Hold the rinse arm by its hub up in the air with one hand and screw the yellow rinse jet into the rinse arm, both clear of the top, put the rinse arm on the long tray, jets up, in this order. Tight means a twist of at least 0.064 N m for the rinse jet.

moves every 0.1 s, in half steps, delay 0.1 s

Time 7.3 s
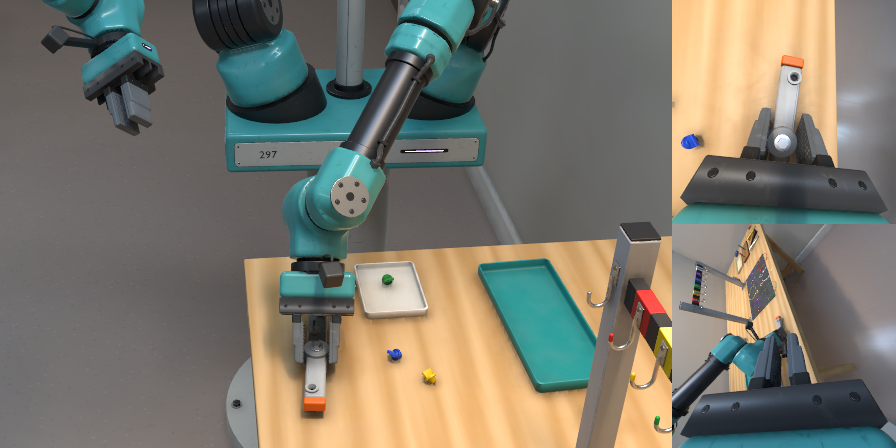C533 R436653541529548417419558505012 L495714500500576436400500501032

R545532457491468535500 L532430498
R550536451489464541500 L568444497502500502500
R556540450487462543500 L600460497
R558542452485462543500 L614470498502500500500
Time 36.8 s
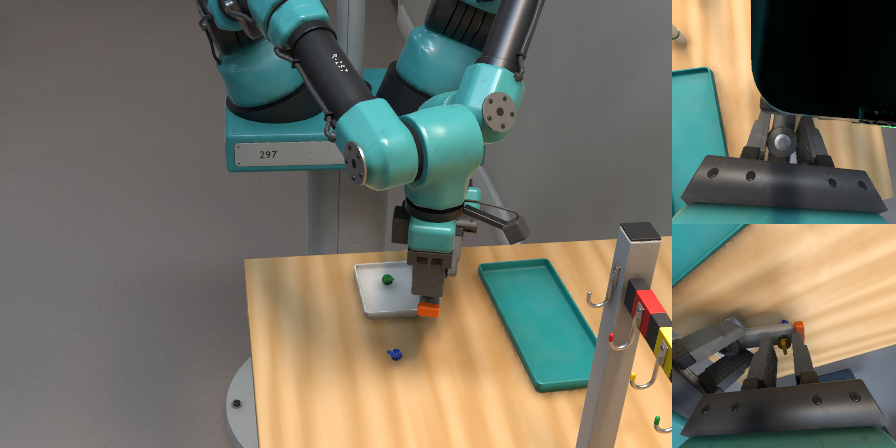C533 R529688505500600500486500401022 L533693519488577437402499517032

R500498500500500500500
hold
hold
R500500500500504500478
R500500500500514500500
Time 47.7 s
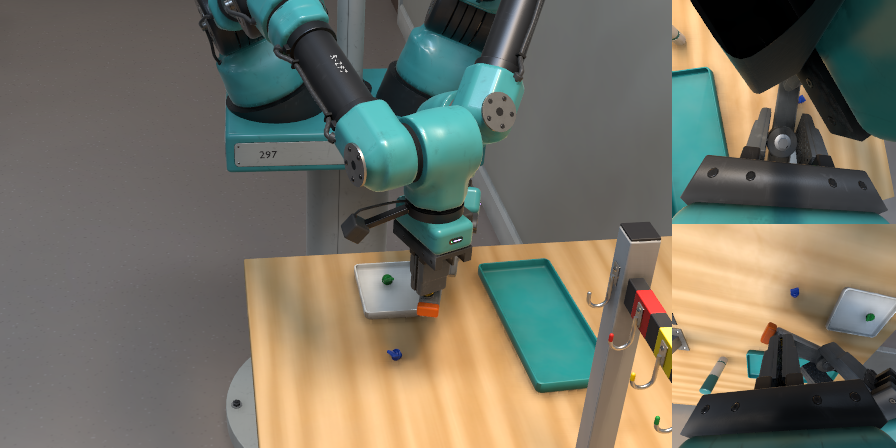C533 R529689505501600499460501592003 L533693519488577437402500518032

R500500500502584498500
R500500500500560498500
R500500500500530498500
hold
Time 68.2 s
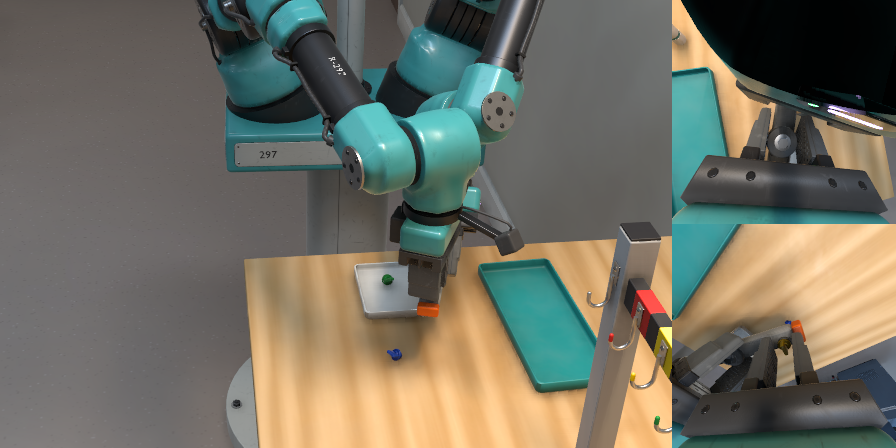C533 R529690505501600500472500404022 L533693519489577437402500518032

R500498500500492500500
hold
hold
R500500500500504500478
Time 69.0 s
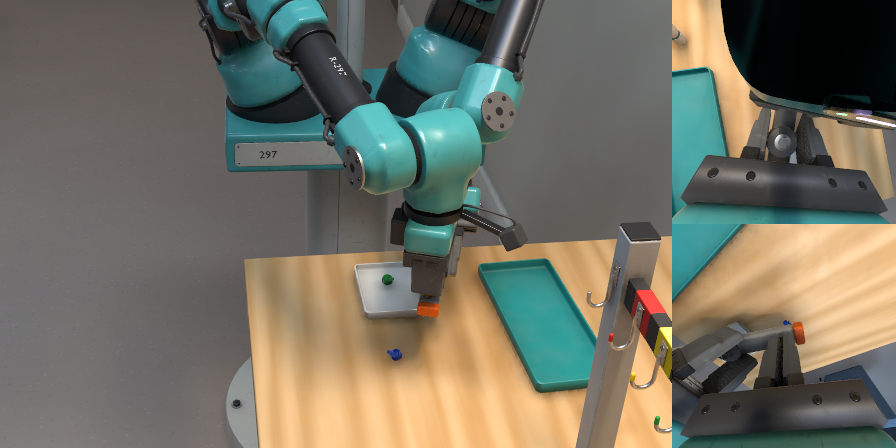C533 R529689505501600500470500405003 L533693519489577437402500518032

R500502500500602500500
R500502500500602500500
R500500500502604500500
R500500500500604500500
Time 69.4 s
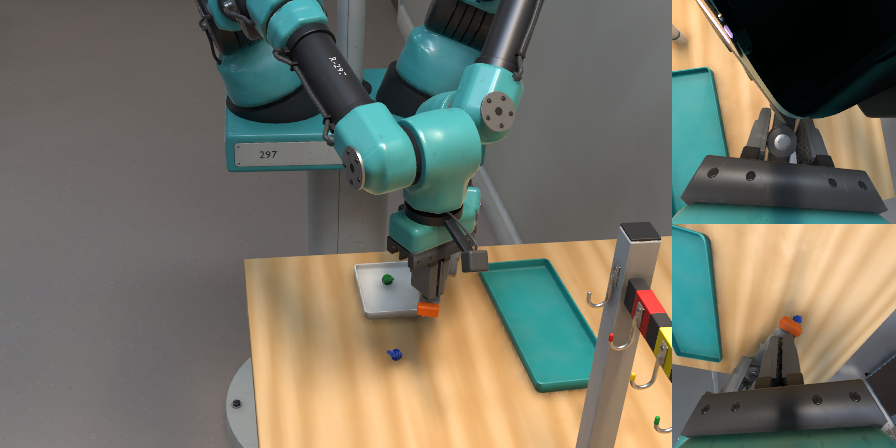C533 R529689505501600500412501452003 L533693519489577437402500518032

R500500500500602500500
R500500500500602500500
R500502500500604500500
R500502500500602500500
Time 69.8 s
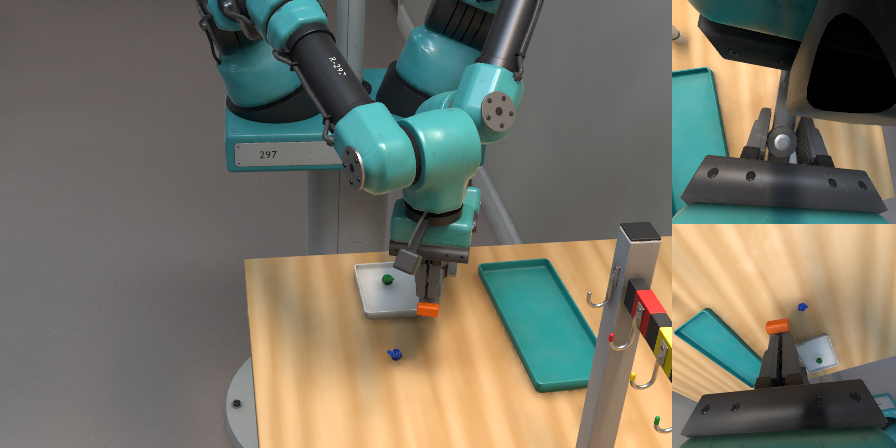C533 R529689505501600500404501527003 L533693519489577437402500518032

R500502500502602500500
R500500500502598502500
R500500500500588502500
R500500500500576500500
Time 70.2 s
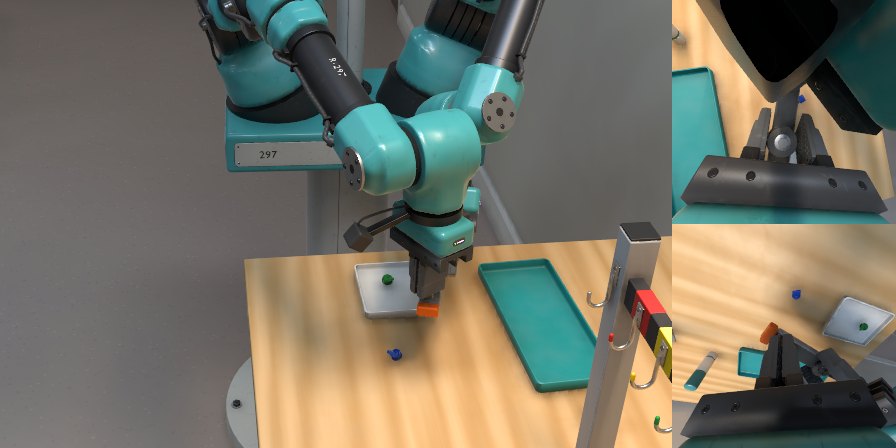C533 R529690505501600500449500586003 L533693519489577437402500518032

R500500500500564500500
R500500500500550500500
R500500500500540500500
R500500500500532500500
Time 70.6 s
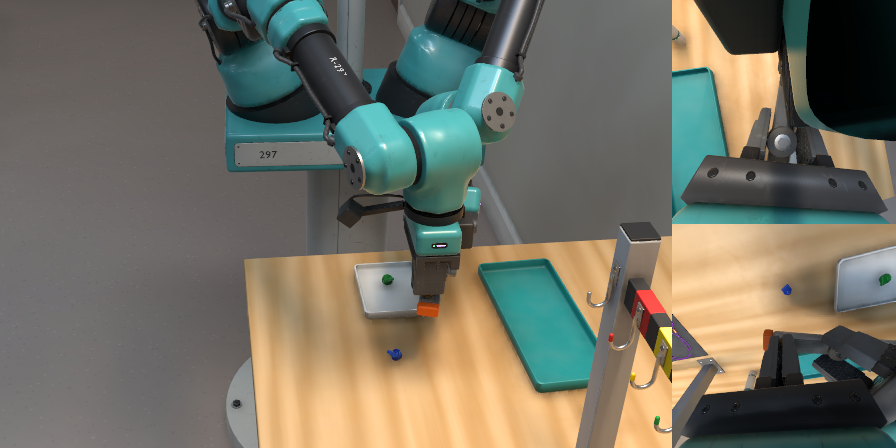C533 R529690505501600500495500600003 L533693519488577437402500518032

R500500500500524500500
R500500500500516500500
R500500500500508500500
hold
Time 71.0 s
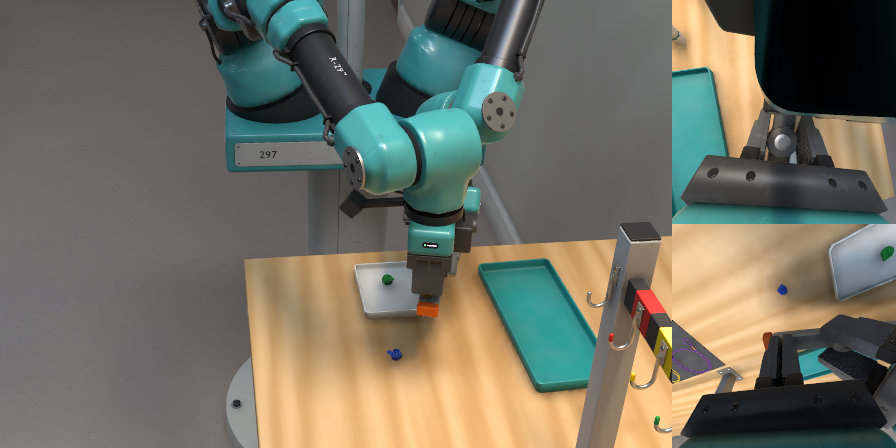C533 R529690505501600500514500599003 L533693519488577437402500518032

hold
R500500500500500500532
hold
hold
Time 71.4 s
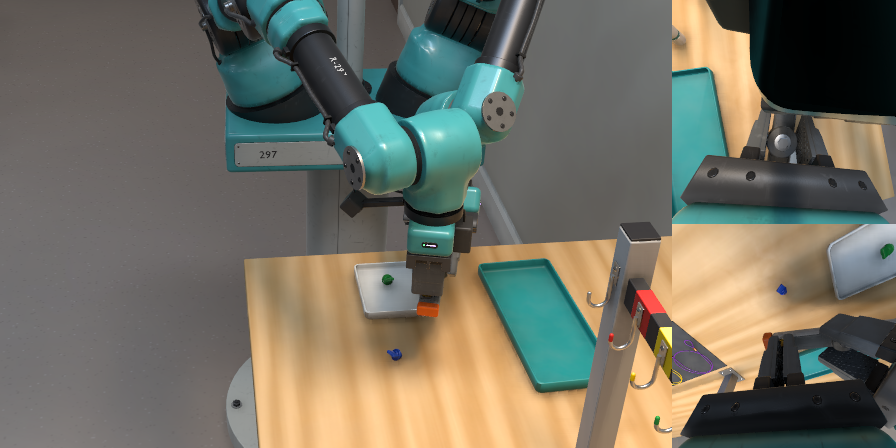C533 R529690505501600500515500599009 L533693519489577437402500518032

hold
hold
hold
R500494500
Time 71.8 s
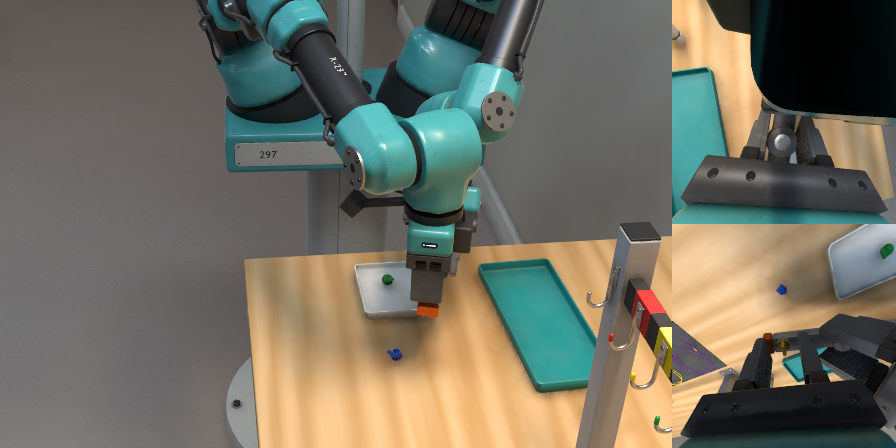C533 R529690505501600500515500599035 L533693519489577437402500518032

R500480498
R496464496
R484454495
R466454494 L510502501500498500500
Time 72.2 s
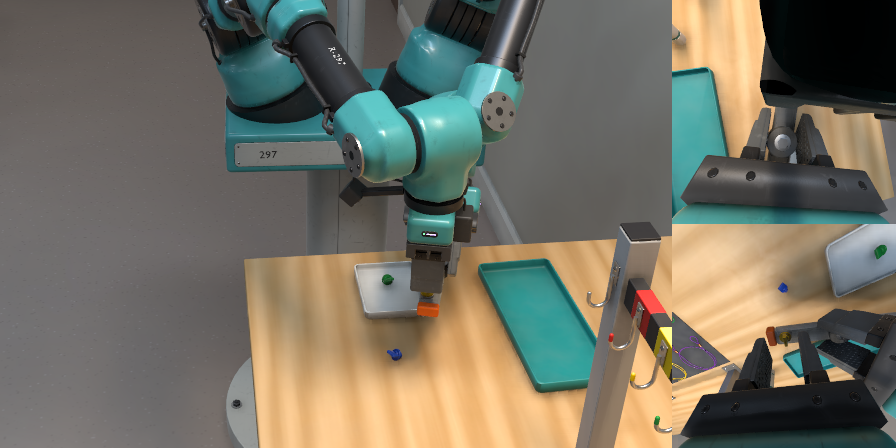C533 R528684505501600500515500599035 L533693519489577437402500518032

R442464492 L528504500500494500500
R430474491 L548508499500488500500
R434482493 L566512501502482500500
R448486498 L582514502502480500500
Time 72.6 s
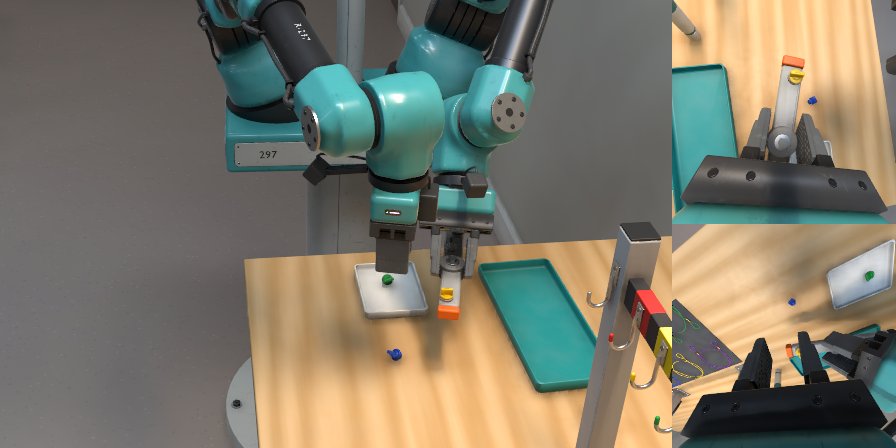C533 R516677503501600500515500599035 L540695519492577437401500511032

R460488499 L594514503500476500500
R472492498 L604516505500474500500
R488496499 L604516507500474498500
L590520508498478498500
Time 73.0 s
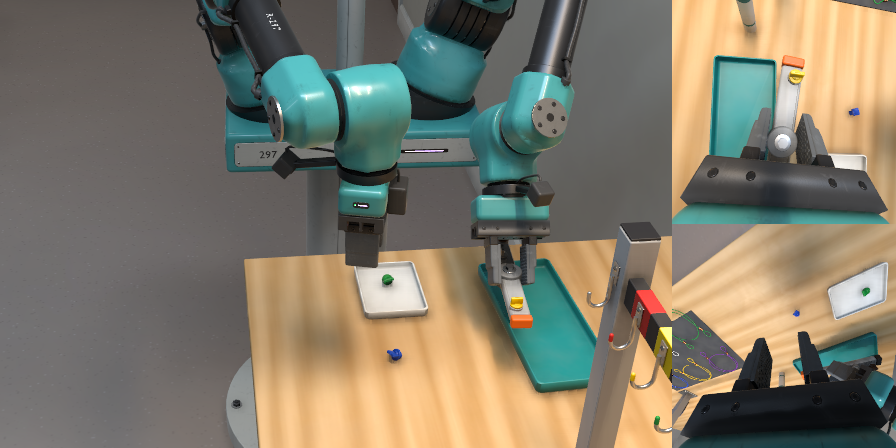C533 R509675503501600500515500599035 L561698520503577437400499493032

L566530507498482498500
L542538503500488498500
L516538501
L504534500
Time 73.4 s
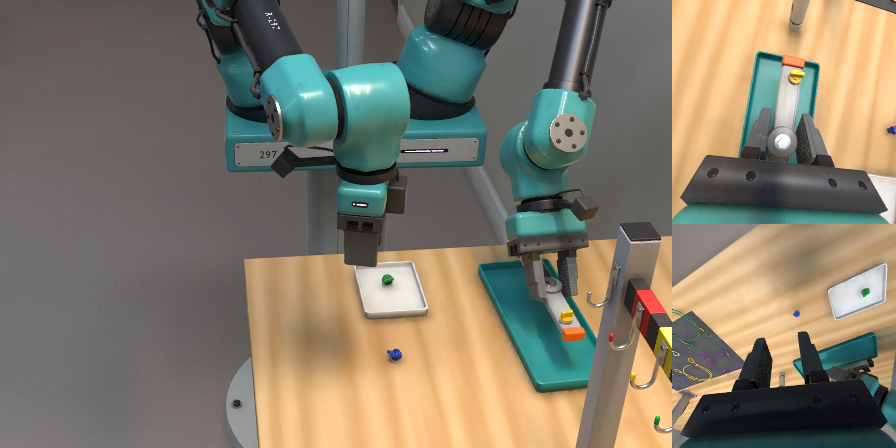C533 R508675503501600500515500599035 L574705521511577437402500482032

L500528502498500500500
L498518502
R498500500 L498510500
hold
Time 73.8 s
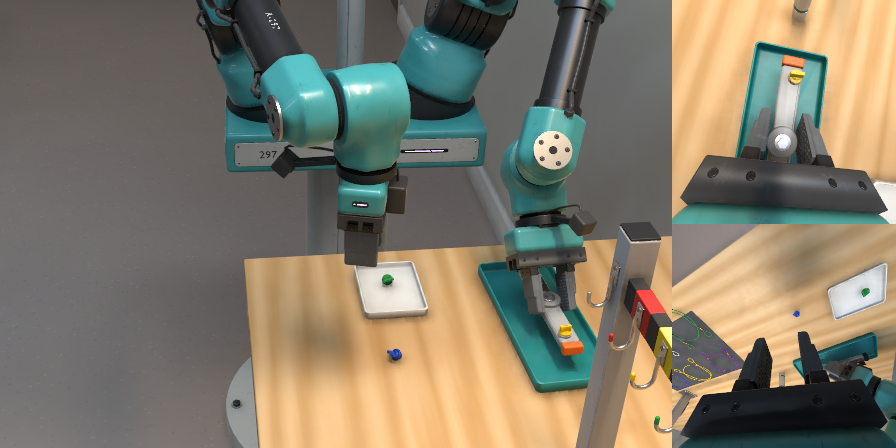C533 R508675503501600500515500599035 L574710521511576436402500482032

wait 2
L500502500
L500506500
L500510500
L500510500
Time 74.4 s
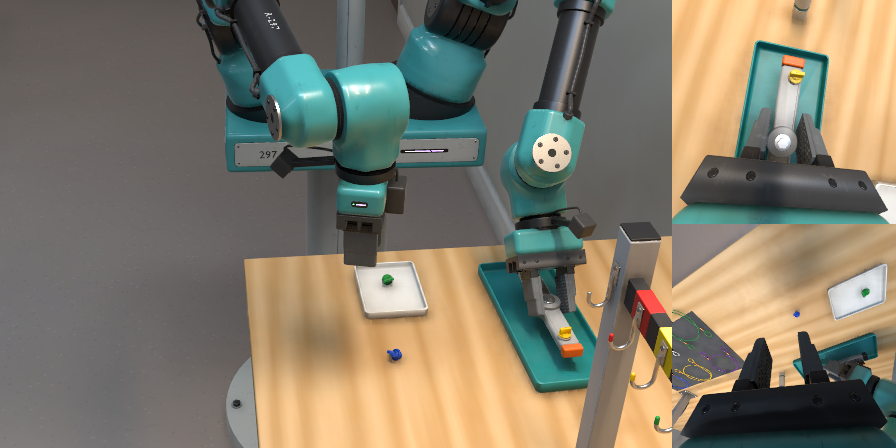C533 R508675503501600500515500599035 L574711521511576436402500482032

L500510502
L500510502
L500510500
L500508500
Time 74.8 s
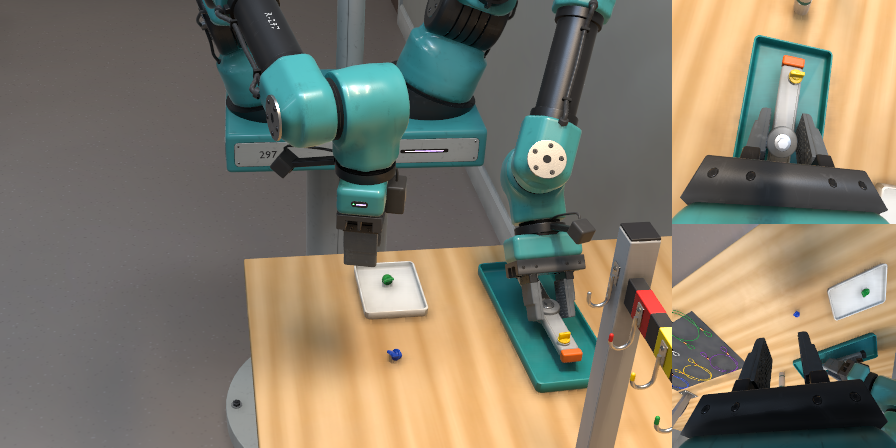C533 R508675503501600500515500599035 L574713521511576436402500482032

L500506500
L498506500
L500506500
L500504500
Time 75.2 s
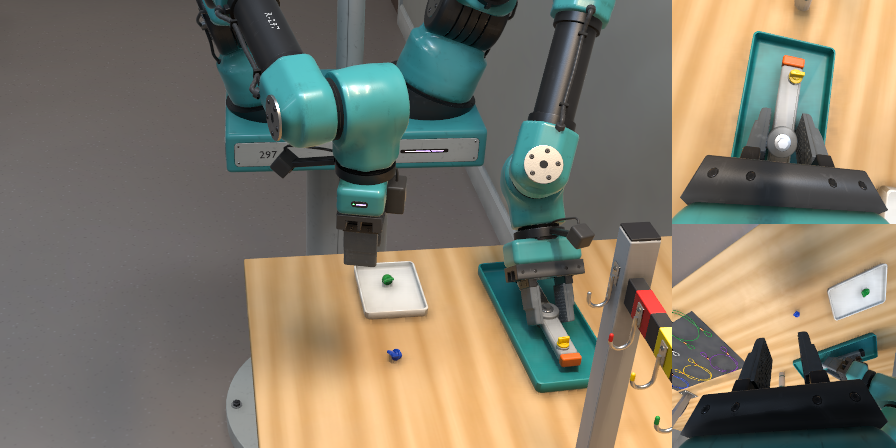C533 R508675503501600500515500599035 L574715521511576436402500482032

L500504500
L500506500
L500500500
hold
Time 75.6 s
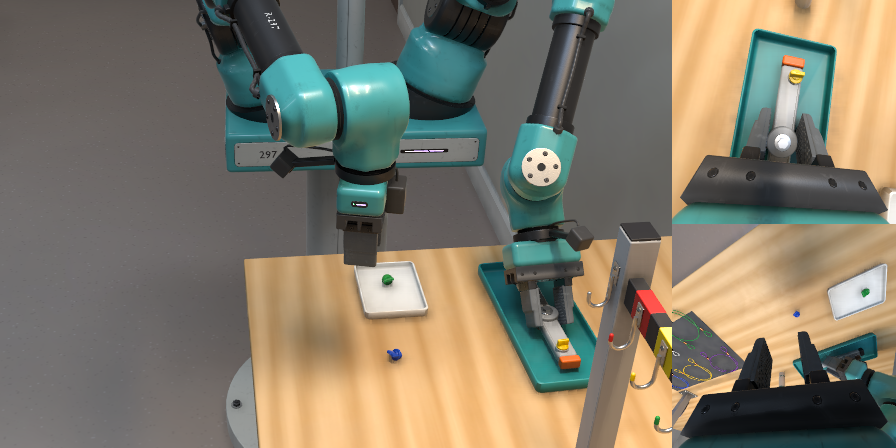C533 R508675503501600500515500599035 L574715521511576436402500482032

hold
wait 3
L500500500500500500528
hold
hold
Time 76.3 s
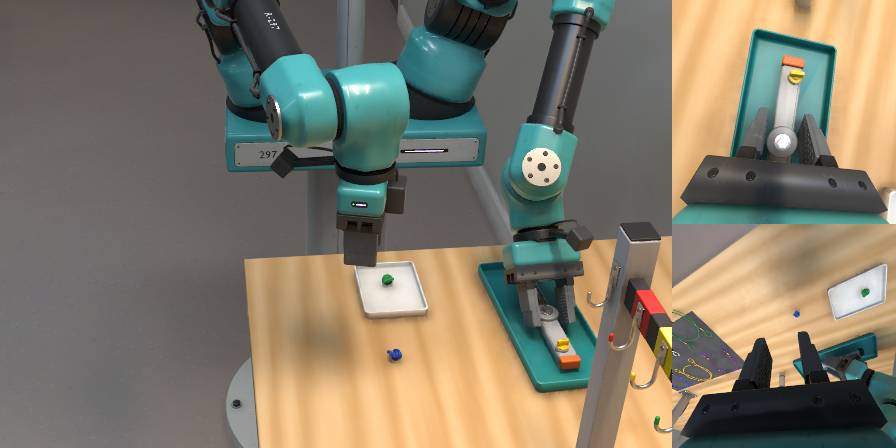C533 R508675503501600500515500599035 L574715521511576436402500482042

hold
hold
hold
hold
L500486500
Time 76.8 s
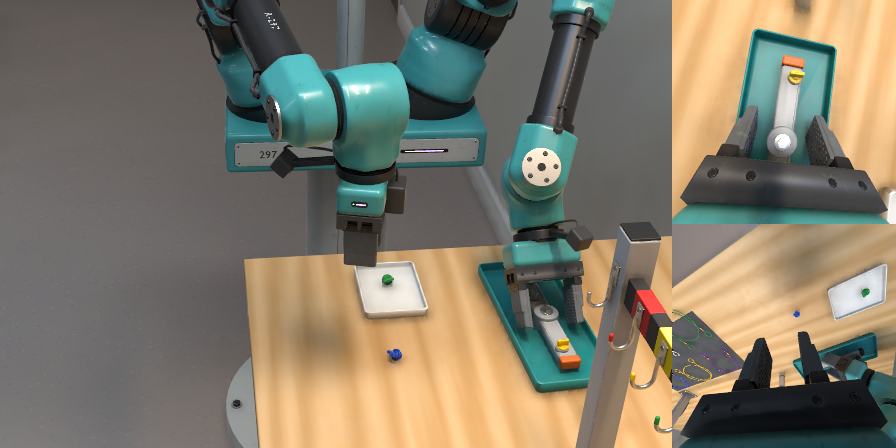C533 R508675503501600500515500599035 L574715521511576436402500482060

L502466500
L502444502
L500426504
L497410518
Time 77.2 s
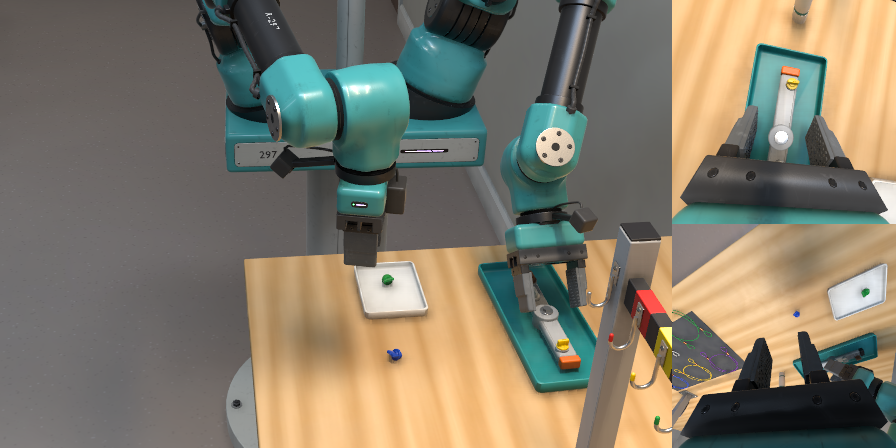C533 R508675503501600500515500599035 L574706521512576436402500482060

L494402532
L491410537
L491426537
L494448530
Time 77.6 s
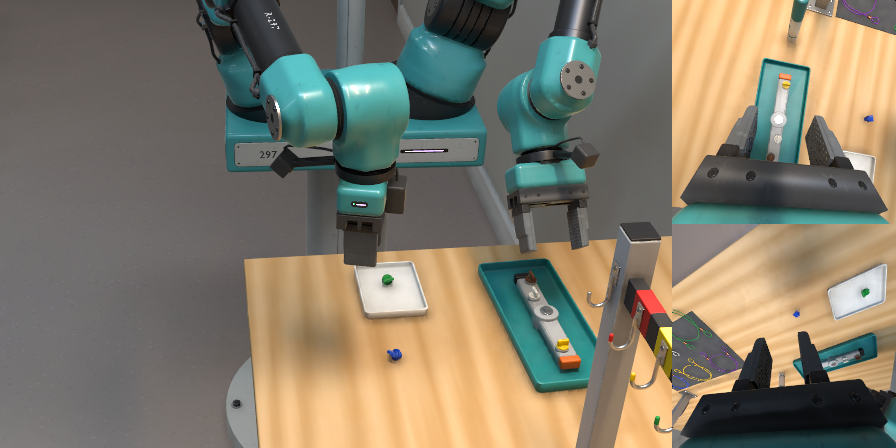C533 R508675503501600500515500599035 L573687528512576436402500482060

L496460524
L499480514
L500492506
hold
